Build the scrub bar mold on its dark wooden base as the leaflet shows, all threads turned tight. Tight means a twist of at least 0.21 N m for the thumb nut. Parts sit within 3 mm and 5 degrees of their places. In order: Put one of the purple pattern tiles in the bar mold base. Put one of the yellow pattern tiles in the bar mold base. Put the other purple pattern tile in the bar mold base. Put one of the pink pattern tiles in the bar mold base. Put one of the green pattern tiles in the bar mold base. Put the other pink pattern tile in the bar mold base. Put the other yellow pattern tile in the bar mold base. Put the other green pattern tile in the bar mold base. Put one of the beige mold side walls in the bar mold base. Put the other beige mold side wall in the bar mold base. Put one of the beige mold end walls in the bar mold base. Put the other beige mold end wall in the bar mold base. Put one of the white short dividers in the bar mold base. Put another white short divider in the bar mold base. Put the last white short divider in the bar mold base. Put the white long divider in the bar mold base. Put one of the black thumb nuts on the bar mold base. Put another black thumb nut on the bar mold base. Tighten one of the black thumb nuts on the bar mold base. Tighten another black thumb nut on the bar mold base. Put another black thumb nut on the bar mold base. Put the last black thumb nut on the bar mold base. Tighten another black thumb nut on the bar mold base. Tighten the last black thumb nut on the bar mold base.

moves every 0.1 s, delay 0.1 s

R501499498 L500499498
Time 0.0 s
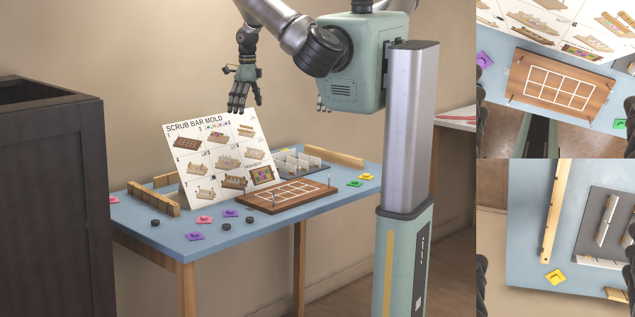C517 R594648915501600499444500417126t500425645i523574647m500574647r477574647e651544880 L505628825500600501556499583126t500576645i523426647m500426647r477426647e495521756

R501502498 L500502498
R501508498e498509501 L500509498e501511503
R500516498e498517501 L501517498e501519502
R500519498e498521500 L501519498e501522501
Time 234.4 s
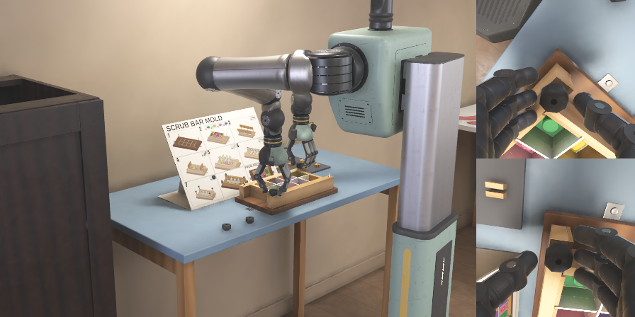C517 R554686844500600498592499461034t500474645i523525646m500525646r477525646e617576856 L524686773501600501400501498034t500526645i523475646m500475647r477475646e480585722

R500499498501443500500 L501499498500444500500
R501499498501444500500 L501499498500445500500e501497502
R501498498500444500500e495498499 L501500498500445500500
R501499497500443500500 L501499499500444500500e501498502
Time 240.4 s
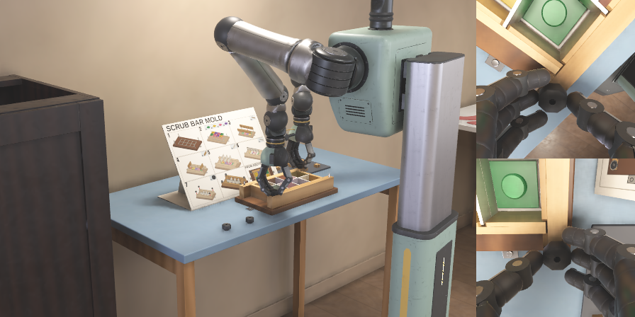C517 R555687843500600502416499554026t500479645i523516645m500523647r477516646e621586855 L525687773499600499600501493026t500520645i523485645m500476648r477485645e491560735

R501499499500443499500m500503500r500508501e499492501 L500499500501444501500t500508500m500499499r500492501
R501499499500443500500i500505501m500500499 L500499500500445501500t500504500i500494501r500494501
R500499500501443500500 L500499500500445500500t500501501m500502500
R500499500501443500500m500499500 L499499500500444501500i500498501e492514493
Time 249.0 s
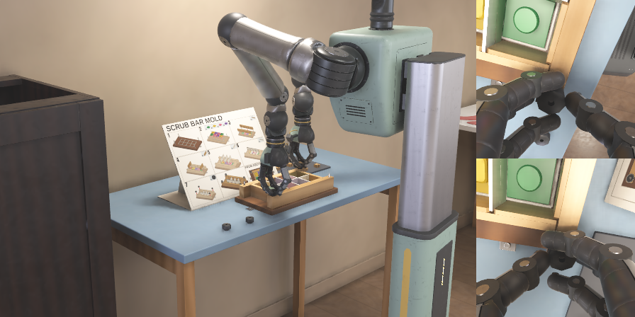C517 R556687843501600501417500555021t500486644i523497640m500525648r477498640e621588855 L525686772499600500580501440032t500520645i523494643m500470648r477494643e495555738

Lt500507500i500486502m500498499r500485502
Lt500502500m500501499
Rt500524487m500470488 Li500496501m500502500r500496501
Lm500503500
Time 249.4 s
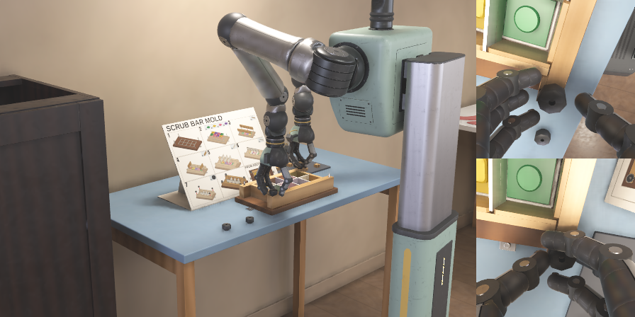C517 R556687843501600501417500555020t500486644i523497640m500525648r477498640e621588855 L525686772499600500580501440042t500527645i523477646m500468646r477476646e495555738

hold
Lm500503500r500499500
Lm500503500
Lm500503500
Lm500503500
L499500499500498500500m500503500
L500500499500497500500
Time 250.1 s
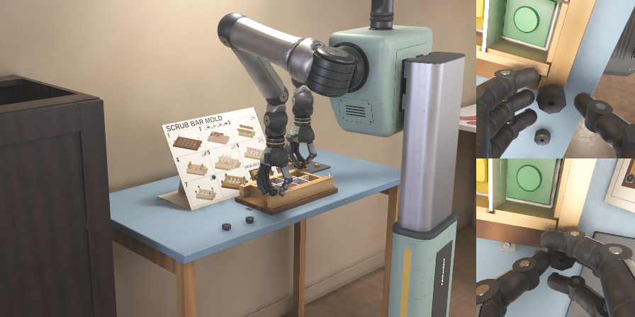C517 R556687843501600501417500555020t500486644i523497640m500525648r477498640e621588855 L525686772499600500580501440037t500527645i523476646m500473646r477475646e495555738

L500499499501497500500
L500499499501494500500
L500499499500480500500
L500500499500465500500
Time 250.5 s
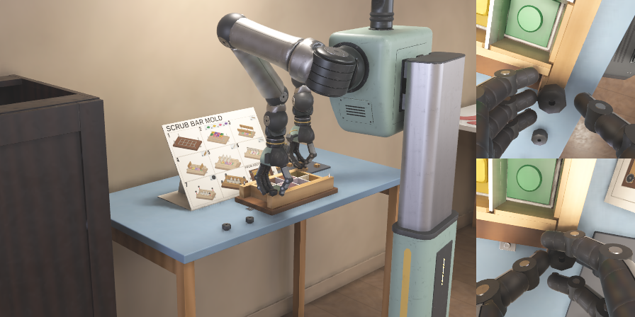C517 R556687843501600501417500555020t500486644i523497640m500525648r477498640e621588855 L525686772499600500586501448034t500527645i523476646m500475646r477475646e494556737

L499500499500457500500
L499499500500456501500
L500499500500456501500e494511496
R497498500 L500500500500459500500
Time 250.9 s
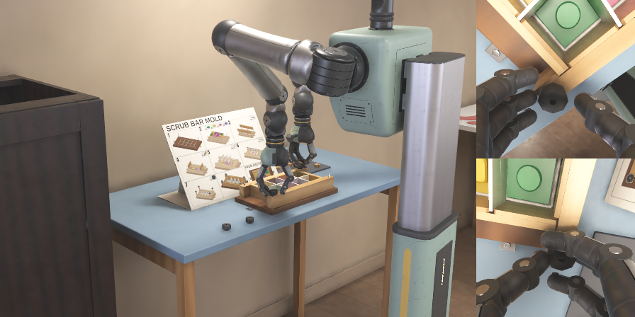C517 R556687843501600501417500555020t500486644i523497640m500525648r477498640e621588855 L525686773499600500600501509034t500527645i523476646m500475646r477475646e490562734

L500500499500475500500
L499499499500491500500
hold
Rt500523488
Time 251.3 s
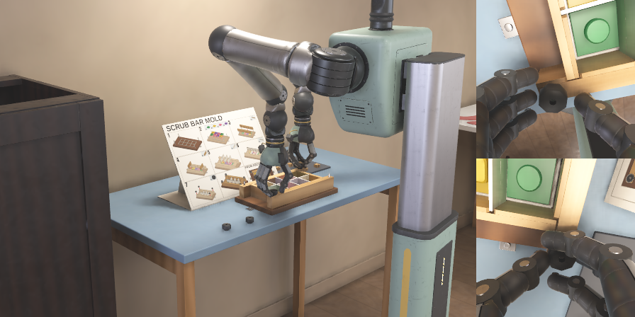C517 R556687843501600501417500555020t500486644i523497640m500525648r477498640e622588855 L525686773499600499592501539034t500527645i523476646m500475646r477475646e489563733

Lt500499500i500501500m500501500r500501500
L500500498500502500500t500496500i500504500m500504500r500505500
L500500498500503500500m500504500
L500500499500504500500t500496500i500504500m500504500r500505500
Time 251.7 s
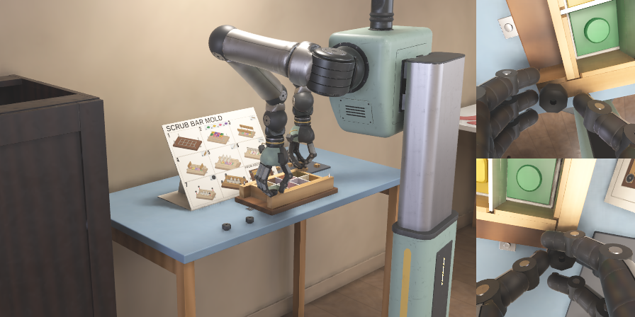C517 R556687843501600501417500555020t500486644i523497640m500525648r477498640e622588855 L525687773499600499593501537029t500524644i523478646m500477646r477478646e489563733

L500499499500504500500t500496500i500504500m500504500r500505500
L500499499500503500500t500496500i500504500m500499500r500505500
L501500499501503500500t500496500i500504500m500499500r500505500
L501500499501504500500t500496500i500504500r500505500
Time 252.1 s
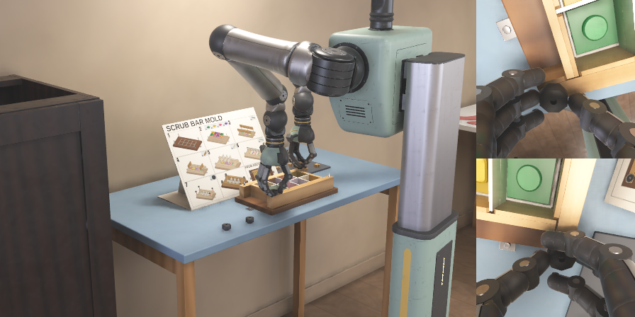C517 R556687843501600501417500555020t500486644i523497640m500525648r477498640e622588855 L525686773499600499595501532025t500521644i523482646m500478647r477483647e489563734

L500499498500504500500t500496500i500504500r500505500
L499499499500503500500t500496500i500504500r500505500
L499499499500503500500t500501500i500504500
L499500499500503500500t500499500i500499500r500500499
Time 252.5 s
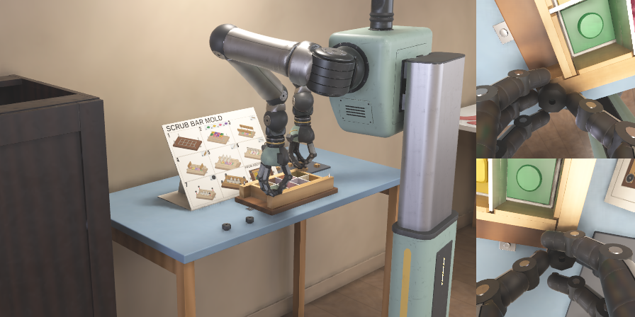C517 R556687843501600501417500555020t500486644i523497640m500525648r477498640e622588855 L525686773499600499596501527024t500518645i523487646m500477647r477489647e489563734

L500500498500506500500t500488495i500504498m500507498r500505498
L500500498500521500500t500476489i500510496m500513496r500511495
L499499498500534500500t500470483i500514494m500518494r500515493
L498499497500525500500t500472484m500519493r500511495
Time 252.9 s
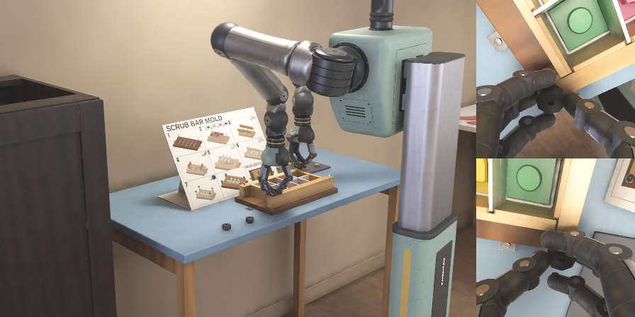C517 R556687843501600501417500555020t500486644i523497640m500525648r477498640e622588855 L526687773499600499600501506022t500515644i523494644m500476647r477497643e490562735

L497499499501510500500t500473485i500507497m500522492
Lt500476487i500502500m500525492
Lt500476487m500527491r500501500
Lt500482491i500499501m500521494
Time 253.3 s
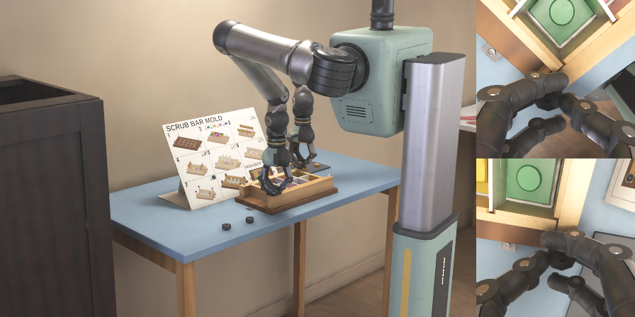C517 R556687843501600502417500555020t500486644i523497640m500525648r477498640e621588855 L526687772499600500599501490020t500512643i523502640m500474647r477505640e491560735

Lt500493497i500499500m500507498
Rt500522489m500469487 Lt500500499m500499500r500499500
Lt500500499
L497500501500500500500t500499499i500499500m500499500r500498500
Lt500499499i500498500m500499500r500498500
Lt500500499i500496500m500497500r500496500
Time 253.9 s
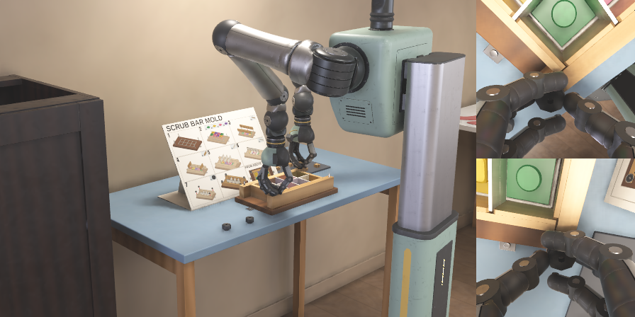C517 R556687843501600501417500555020t500486644i523497640m500524648r477498640e621588855 L526687772499600500599501490025t500516643i523501640m500473647r477504640e491560735

Lt500506500i500488503m500494500r500487503
Lt500511501i500479505m500492500r500479506
L499499499t500513502i500480505m500495500r500478506
Lt500508501i500486503m500498500r500483504
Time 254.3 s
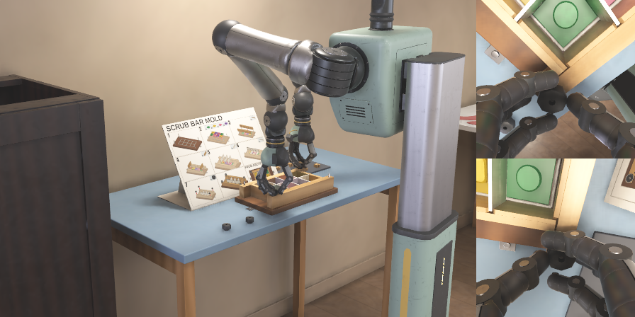C517 R556687843501600501417500555020t500486644i523497640m500524647r477498640e621588855 L525687773499600500599501490038t500523644i523486644m500467647r477488644e491560735

Lt500503501i500492502m500501500
L500497499m500502500r500495501
L499488498500498500500t500499500m500503499r500497500e501489498
L497478495500494500500m500503500r500498500
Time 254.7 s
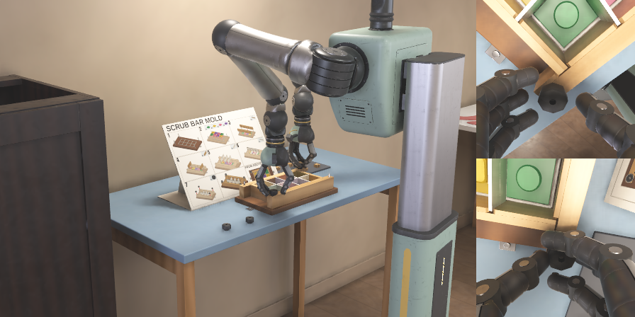C517 R556687843501600501417500555020t500486644i523497640m500524647r477498640e621588855 L525686773499600500600501490043t500528645i523475647m500467647r477476647e491558735

L488478486500481500500i500499500m500503500
L478483477500467500500m500503500
L474490474500459500500m500503500
L474495475500456500500m500503500
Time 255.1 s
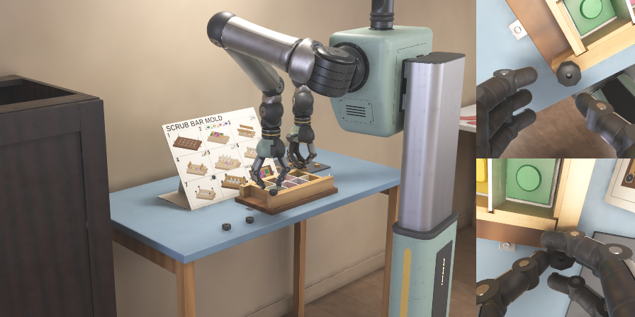C517 R556687843501600501417500555020t500486644i523497640m500524647r477498640e621588855 L520678768499600500598501517040t500528645i523474647m500470647r477474646e486554727

L478498477500456500500m500503500
L479498478500455500500e480515465
L480499479500455501500e481517465
L480500479500456501500e486512469
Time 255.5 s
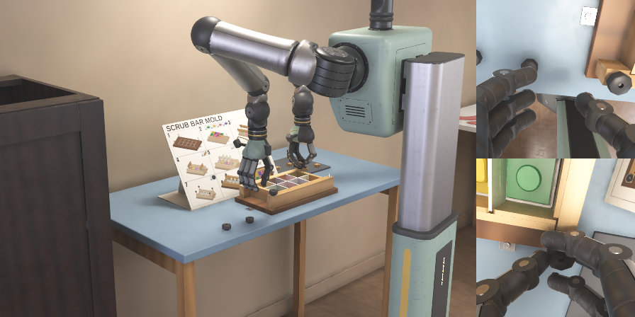C517 R556687843501600501417500555020t500486644i523497640m500524647r477498640e622588855 L509676757500600500560500580036t500528645i523474647m500474647r477474646e474559708

L480500480500456500500e489508470
L480501480500455500500e491508471
L480502480500456500500e493508473
L479504479500455501500
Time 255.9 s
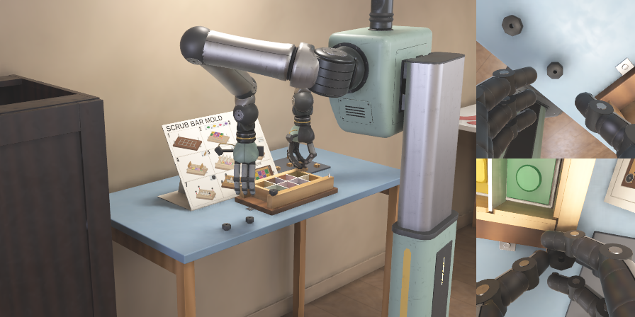C517 R556687843501600501417500555021t500486644i523497640m500524647r477498640e622588855 L501677750500600500506500600036t500528645i523474647m500474647r477474646e471561698

L479507479500456501500
L479510479500456500500e494519467
L480517480500457500500e496528471
L483524482500460500500e498528479
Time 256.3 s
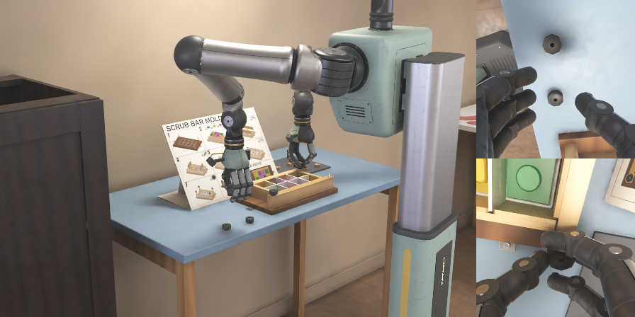C517 R556687843501600501417500555020t500486644i523497640m500524647r477498640e622588855 L491680741500600500443500582036t500528645i523474647m500474647r477474646e468567684

L489527488500472500500e499520491
L495523495500485500500e500514500
L499514499500493501500e500510504
hold
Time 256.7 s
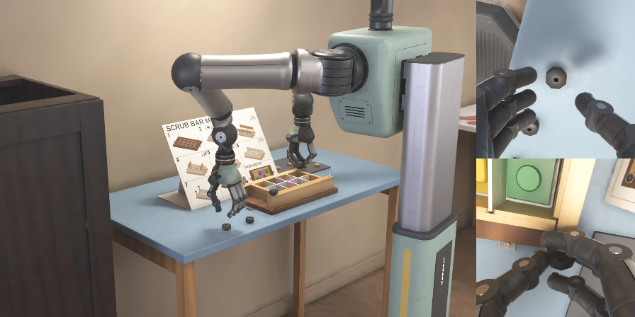C517 R556687843501600502417500555021t500486644i523497640m500524647r477498640e622588855 L486690736501600500414501551036t500528645i523474647m500474647r477474646e467576679

L501499499
hold
L500501499
L500511499500502500500
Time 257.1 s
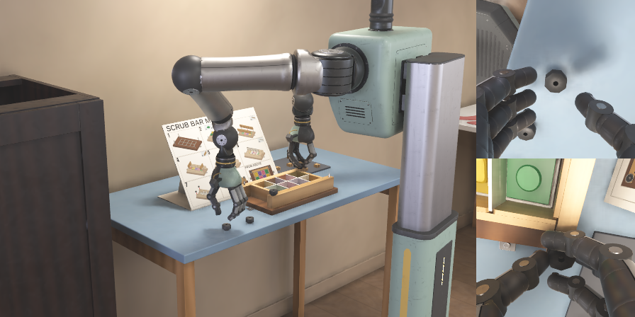C517 R556687843501600501417500555021t500486644i523497640m500524647r477498640e622588855 L486692736500600500413500549036t500528645i523474647m500474647r477474646e467577679

L500520499500504499500
Rt500522490 L501523499
L500519499
L500511499
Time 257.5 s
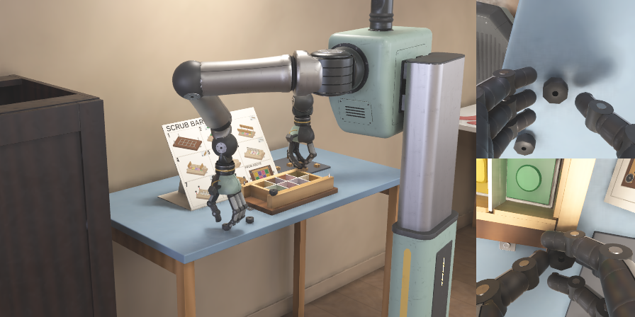C517 R556687843501600501417500555021t500486644i523497640m500524647r477498640e622588855 L486699736501600500414501552036t500528645i523474647m500474647r477474646e467581681

hold
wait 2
Rt500521490i500501501m500471487r500501501
L500500500
hold
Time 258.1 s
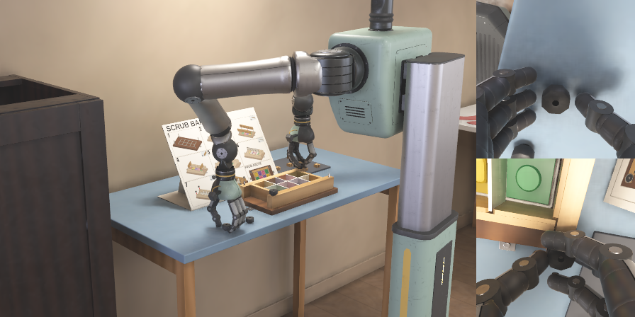C517 R556687843501600501417500555021t500485645i523498641m500524647r477498641e622588855 L486702736500600500414500552036t500528645i523474647m500474647r477474646e467583681

L500499500
Rt500520491m500471488 L500499500
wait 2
Lt500498500i500502500m500502500r500501500
Lt500495500i500505500m500505500r500505500
L500499498i500505500m500505500
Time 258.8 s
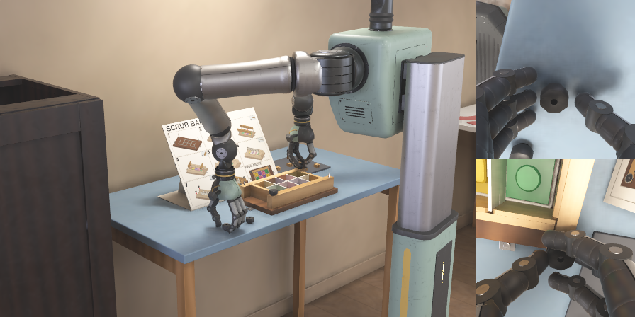C517 R556687843501600501417500555021t500485645i523498641m500524647r477498641e622588855 L486702736500600500414500552034t500527645i523475647m500475647r477475646e467583681

Lt500495500i500505500m500505500r500505500
Lt500495500i500504500m500504500r500504500
L500500499t500493498i500504499m500504499r500503499
Lt500485494i500508497m500508497r500508497
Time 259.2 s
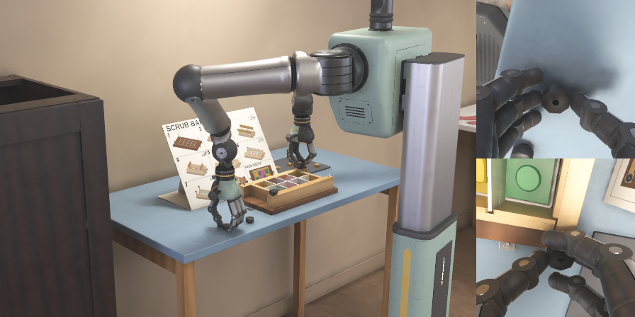C517 R556687843501600501417500555021t500485645i523498641m500524647r477498641e622588855 L486701736500600500414500552024t500522645i523481647m500480647r477480646e467583681

Lt500481492i500510497m500511496r500509497
Lt500486494i500506498r500506498
Lt500490497i500503500m500515496r500503500
Lt500494499m500513497
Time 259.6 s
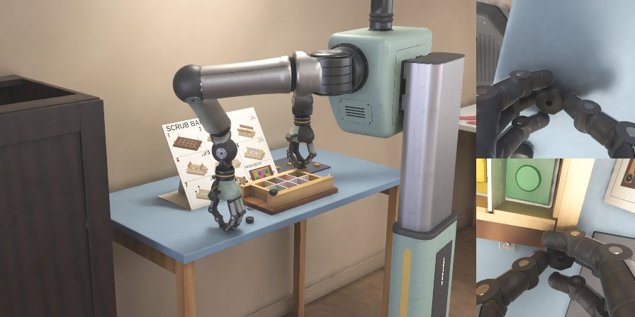C517 R556687843501600501417500555021t500485645i523498641m500524647r477498641e622588855 L486702736500600500414500552020t500515642i523489644m500477647r477488644e467583681

Rt500519491i500501500m500472488r500501500 Lt500496500i500499501m500512497r500499501
Lt500498500i500498501m500511497r500498501
Lt500499500i500496501m500509498r500496501
Lt500501500i500496501m500508498r500496501
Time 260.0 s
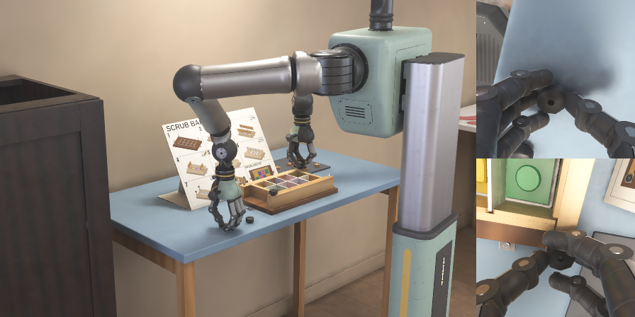C517 R556687843501600501417500555021t500485645i523499641m500524647r477499641e621588855 L486701736500600500414501552022t500517644i523488645m500478647r477487645e467583681

Rt500521490i500499500m500471488r500499500 Lt500501500i500496501m500507498r500496501
L500498499t500501500m500506499
L500488500500496501500m500505499r500498501
L500476501500490501500t500498499m500506498
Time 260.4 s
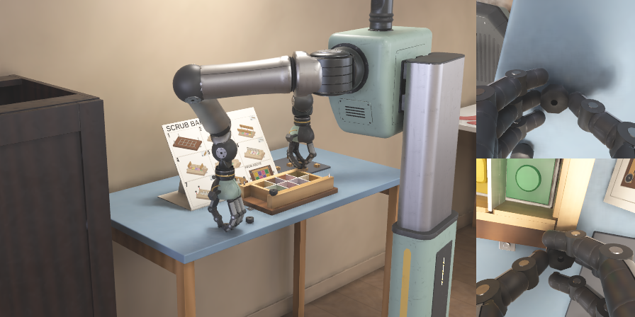C517 R556687843501600501417500555021t500485645i523498641m500524647r477498641e622588855 L486699736500600500413500550023t500520645i523484646m500480647r477483646e467582681

L501465504500479500500t500496499i500501500r500501500
L502460509500467500500t500495499e499482499
Rt500520491i500501500m500472488r500501500 L504463516500461500500e499484508
Re497499500 L505470522500459500500e500489517
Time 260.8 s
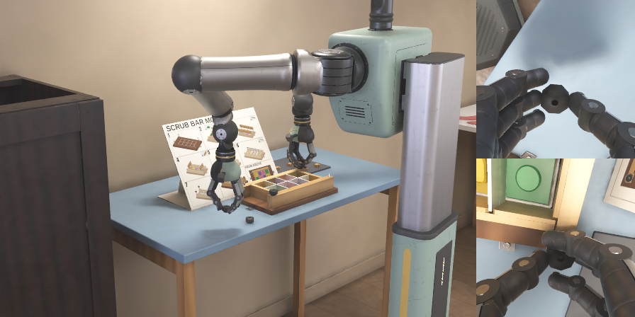C517 R556687843501600501417500555021t500485645i523498641m500524647r477498641e621588855 L487684741500600501400500508022t500520645i523485646m500480647r477484646e467575680

L506478525499458500500m500506499
L506484526499459500500t500497499m500505499
L506488528500458500500t500498499i500499500
Rt500521490i500499500m500471488r500499500 L507491528500458500500t500499500m500505499r500499501
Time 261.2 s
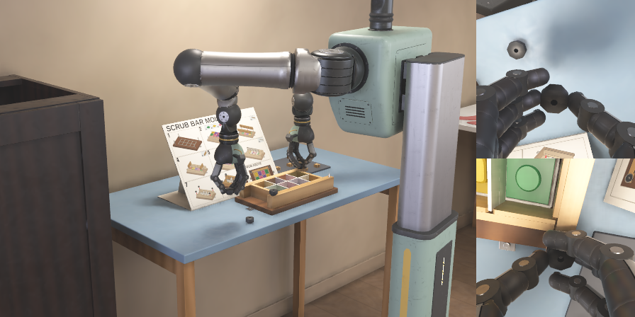C517 R556687843501600501417500555021t500485645i523499641m500524647r477499641e621588855 L489677751500600500410500456022t500520645i523485646m500480647r477484646e467574687

L507494528500458500500m500504499r500499500e505499529
L506496528500459500500t500499500e506494530
L506498528500459500500i500499500e507499529
L507499529500458500500r500499500e508497530
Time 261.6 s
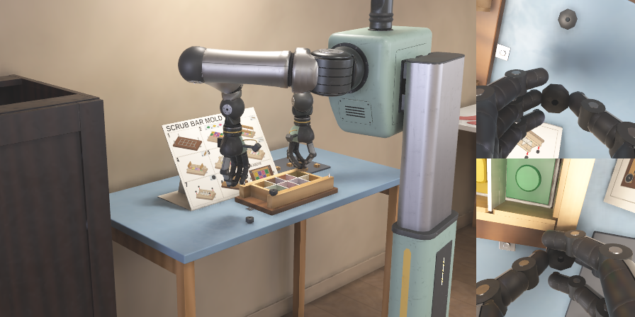C517 R556687843501600501417500555021t500485645i523498641m500524647r477498641e621588855 L492674765500600500460500408023t500521645i523484646m500480647r477483646e470574702

L507500530500458500500e510498531
Rt500520491i500501500m500472488r500501500 L506500531501458501500m500504499e512498531
L507500532500459500500t500497499e514500532
L508500534500459500500r500501500e514504532
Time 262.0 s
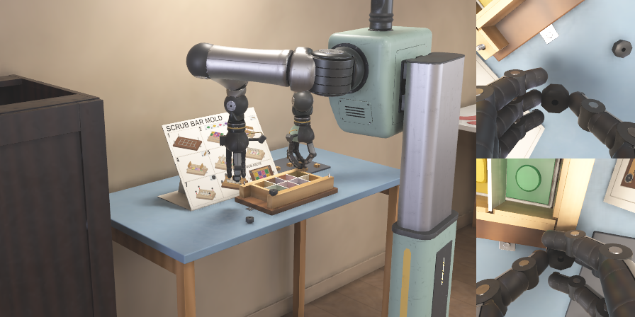C517 R556687843501600501417500555021t500485645i523498641m500524647r477499641e621587855 L495675779500600500521500402023t500521645i523484646m500480647r477483646e476573715

L509504538500459500500e518513535
L508506538501463501500i500501500m500505499e519515534
L507510529501474500500
Rt500521490i500499500m500471488r500499500 L504513516501485500500
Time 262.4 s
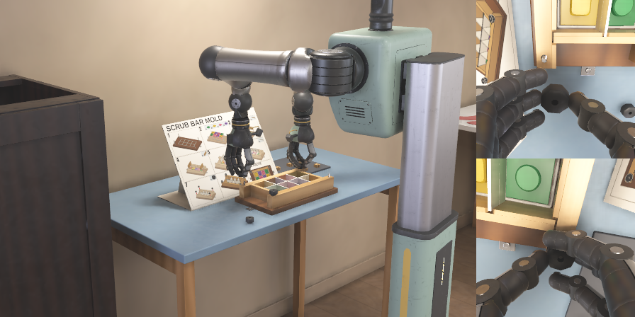C517 R556687843501600501417500555021t500485645i523499641m500524647r477499641e621588855 L499677794500600500565500424022t500520645i523484646m500480647r477483646e482577726

L501509505m500504499
L500503500500498500500t500498499i500499500r500499500
hold
Lt500499500m500503499
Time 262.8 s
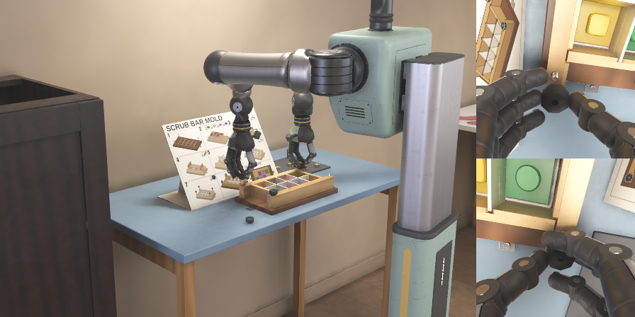C517 R556687843501600501417500555021t500485645i523498641m500524647r477498641e621588855 L499680796500600500572499430023t500521645i523484646m500480647r477483646e485580730

Lt500498499m500504498
Rt500520491i500501500m500472488r500501500 Lt500496499i500501500m500505498r500501500
L500499498t500495499
L500499497t500494498i500502500m500505499r500502500
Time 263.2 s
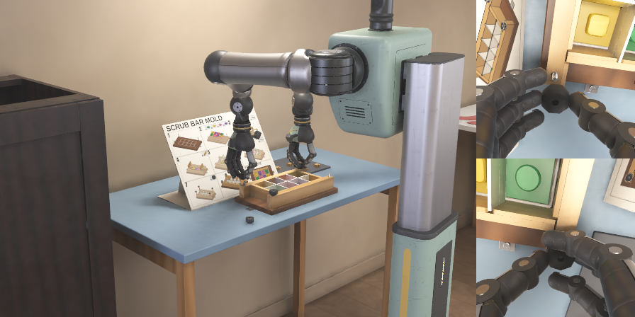C517 R556687843501600501417500555021t500485645i523498641m500524647r477499641e621588855 L499680796500600500571500430022t500520645i523484646m500481647r477483646e485580730

Lm500506499
Lt500496499m500505499
Rt500521490r500499500 Lt500498499
Lt500499500i500499500m500505499r500499500
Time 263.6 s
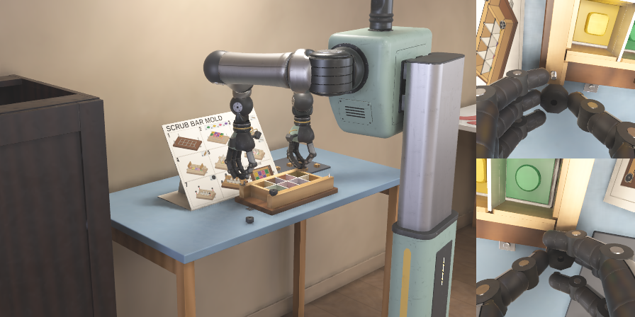C517 R556687843501600501417500555021t500485645i523499641m500524647r477499641e621588855 L499680796500600500571500430022t500520645i523485646m500480647r477484646e485580730

L502502501501500501500m500504499
L505506505502500502500t500499500i500498500r500498500
L506507505
L504506502
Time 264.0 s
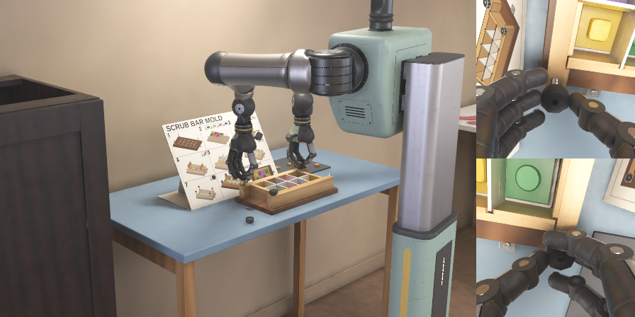C517 R556687843501600501417500555021t500485645i523499641m500524647r477498641e621588855 L501682798499600501571502430023t500521645i523484646m500480647r477483646e486581731

L501505500
L500505499t500497499m500505498
L500505498i500501500r500501500
L500505498
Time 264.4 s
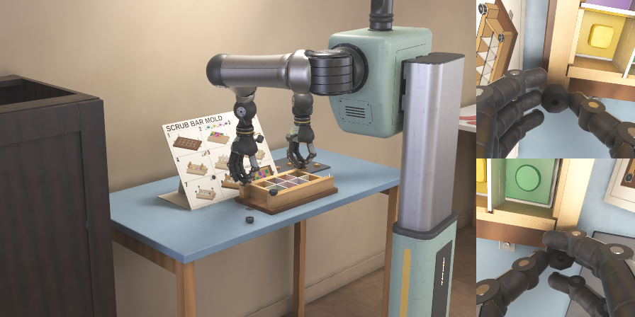C517 R556687843501600501417500555021t500485645i523499641m500524647r477498641e621588855 L501685798499600501571502430022t500521645i523483646m500480647r477483646e487583732

L500504498t500496499m500505499
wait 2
Rt500516493m500478492 Lt500498499m500504499
Rt500505498m500492498 Lt500499500m500501500
Rt500499500m500501500 Lt500501500m500500499
Ri500501500r500501500 Li500499500m500499500r500499500
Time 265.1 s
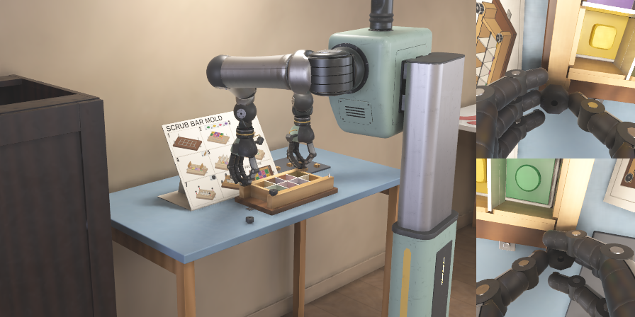C517 R556687843501600501417500555022t500485645i523499641m500524647r477498641e621588855 L501686798499600501571502430023t500520645i523484646m500480647r477483646e487584732

R498499499i500502500m500501500r500502500 Lt500502500i500498500r500498500
Rt500500499m500501500 L500500499m500499500
Rt500498500i500504501m500503500r500504501 Lt500504500i500496500m500497500r500496500
Rt500494500i500512503m500506500r500512503 Lt500506500i500492500m500494500r500493500
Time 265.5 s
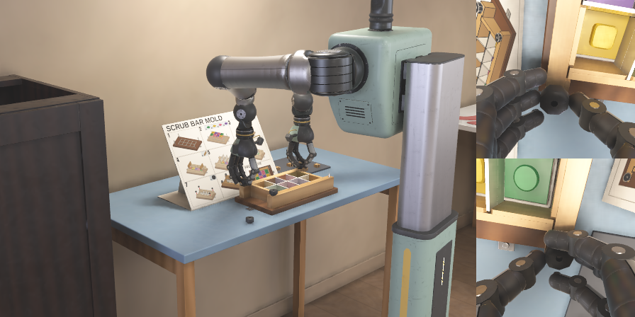C517 R556687843501600502417500556025t500482645i523500641m500525647r477500641e621588855 L501686798499600501571502430026t500522645i523483646m500478647r477482646e487584732

Rt500490499i500520504m500508499r500521504 Lm500496500
Rt500489499i500520504r500520504 Lr500495501
Rt500494500i500514503m500503500r500515503 Li500497501
Rt500498500i500508502m500499500
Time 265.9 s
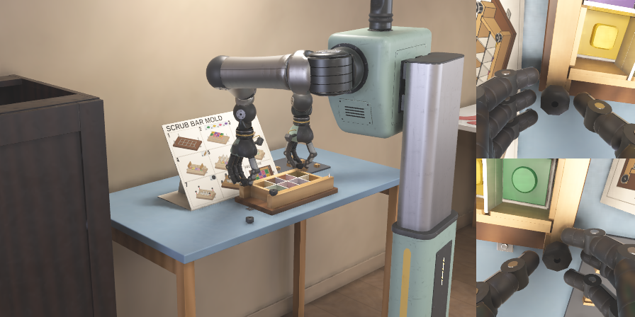C517 R555687843501600502417500556043t500472645i523520645m500533647r477520646e621588855 L501686798499600501571502430036t500527645i523475646m500474647r477475647e487584732

R501497498i500504501 L501497498r500499500
R500487497500499500500t500501500m500497500r500502500e499490501 L500487498
R497477493500495500500m500497500e493482501 L498477494
R488477477500483500500i500501500m500497500e481474500 L492474477
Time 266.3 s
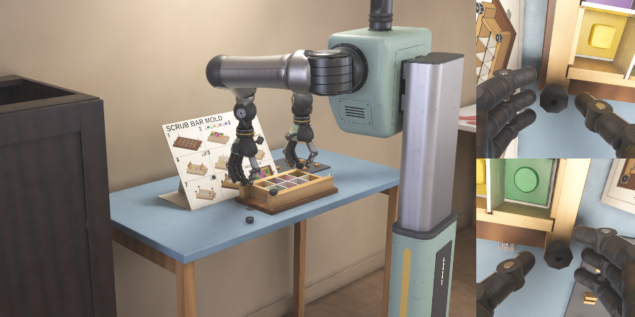C517 R555683843500600501416500555042t500471645i523525647m500531647r477525647e621584856 L501683798499600502571502430036t500527645i523474647m500474647r477474647e486581731

R480482459500470500500m500497500e463472497 L484477458e475484464
R475488451501462499500m500497500e456480493 L478485445500500500500
R475493451500458499500m500497500e457491490 L476492440
R478499456500456500500e462497489 L478498439
